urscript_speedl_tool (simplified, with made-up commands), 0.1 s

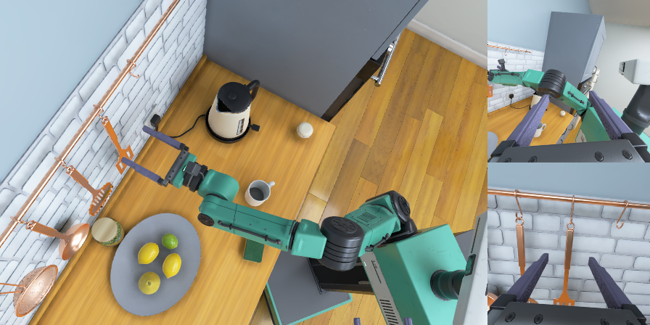R -127 839 301, -89 0 45, 45 1 89, 80. L 374 703 -82, 0 7 100, 94 -35 3, 80. Camera 2244, 14 94 30, 99 -15 0

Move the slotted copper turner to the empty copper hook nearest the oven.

right: speedl(in_tool([-0.004, 0.009, 0.165, 0.00, 0.00, 0.00]), a=5)
right: rq_move(0)
left: speedl(in_tool([0.001, -0.003, 0.003, 0.00, 0.00, 0.00]), a=5)
left: rq_move(0)
